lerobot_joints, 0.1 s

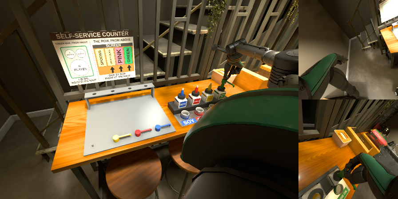R joints 39 97 -50 49 73 -60 55, 234 -874 182, 2 -1 -100, -4 -100 1, 0, tips 16 41 123, 23 53 124, 6 54 124, -10 40 66, -22 39 60. L joints 22 118 24 99 118 -92 19, 325 381 535, 0 0 -100, -100 0 0, 96, tips 15 12 123, 21 -106 124, 4 -106 125, -13 -107 122, -28 -104 102. Torso joints 399. Base. Head -45 36. Camera 66 -56 524, 57 -57 -59, -71 -71 1
{"right_j1.pos": 38.6, "right_j2.pos": 97.3, "right_j3.pos": -50.4, "right_j4.pos": 48.6, "right_j5.pos": 73.4, "right_j6.pos": -59.7, "right_j7.pos": 54.8, "right_grip.pos": 0, "right_thumb_x.pos": 15.8, "right_thumb_y.pos": 40.7, "right_thumb_z.pos": 123.2, "right_index_x.pos": 23.3, "right_index_y.pos": 52.9, "right_index_z.pos": 124.3, "right_middle_x.pos": 6.1, "right_middle_y.pos": 54.5, "right_middle_z.pos": 124.4, "right_ring_x.pos": -10.1, "right_ring_y.pos": 39.9, "right_ring_z.pos": 66.0, "right_little_x.pos": -21.6, "right_little_y.pos": 38.9, "right_little_z.pos": 59.7, "left_j1.pos": 22.5, "left_j2.pos": 117.7, "left_j3.pos": 24.3, "left_j4.pos": 99.3, "left_j5.pos": 117.6, "left_j6.pos": -92.3, "left_j7.pos": 19.3, "left_grip.pos": 100, "left_thumb_x.pos": 15.0, "left_thumb_y.pos": 12.0, "left_thumb_z.pos": 123.1, "left_index_x.pos": 21.1, "left_index_y.pos": -105.7, "left_index_z.pos": 124.2, "left_middle_x.pos": 4.0, "left_middle_y.pos": -106.2, "left_middle_z.pos": 125.3, "left_ring_x.pos": -12.6, "left_ring_y.pos": -106.9, "left_ring_z.pos": 121.5, "left_little_x.pos": -28.2, "left_little_y.pos": -104.4, "left_little_z.pos": 102.2, "t1.pos": 398.8, "forward.pos": 0.0, "left.pos": 0.0, "turn_left.pos": 0.0, "pan.pos": -45.0, "tilt.pos": 35.9}

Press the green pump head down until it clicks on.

{"right_j1.pos": 38.5, "right_j2.pos": 94.6, "right_j3.pos": -50.0, "right_j4.pos": 45.6, "right_j5.pos": 72.6, "right_j6.pos": -59.5, "right_j7.pos": 53.2, "right_grip.pos": 13, "right_thumb_x.pos": 13.8, "right_thumb_y.pos": 30.7, "right_thumb_z.pos": 126.2, "right_index_x.pos": 24.4, "right_index_y.pos": 59.1, "right_index_z.pos": 126.6, "right_middle_x.pos": 6.1, "right_middle_y.pos": 57.5, "right_middle_z.pos": 126.4, "right_ring_x.pos": -10.3, "right_ring_y.pos": 40.1, "right_ring_z.pos": 66.1, "right_little_x.pos": -20.9, "right_little_y.pos": 39.0, "right_little_z.pos": 59.7, "left_j1.pos": 21.8, "left_j2.pos": 118.7, "left_j3.pos": 24.9, "left_j4.pos": 99.3, "left_j5.pos": 118.2, "left_j6.pos": -92.0, "left_j7.pos": 19.7, "left_grip.pos": 100, "left_thumb_x.pos": 15.0, "left_thumb_y.pos": 12.0, "left_thumb_z.pos": 123.1, "left_index_x.pos": 21.1, "left_index_y.pos": -105.7, "left_index_z.pos": 124.2, "left_middle_x.pos": 4.0, "left_middle_y.pos": -106.2, "left_middle_z.pos": 125.3, "left_ring_x.pos": -12.6, "left_ring_y.pos": -106.9, "left_ring_z.pos": 121.5, "left_little_x.pos": -28.2, "left_little_y.pos": -104.4, "left_little_z.pos": 102.2, "t1.pos": 398.2, "forward.pos": -0.1, "left.pos": 0.1, "turn_left.pos": 0.0, "pan.pos": -45.0, "tilt.pos": 35.9}
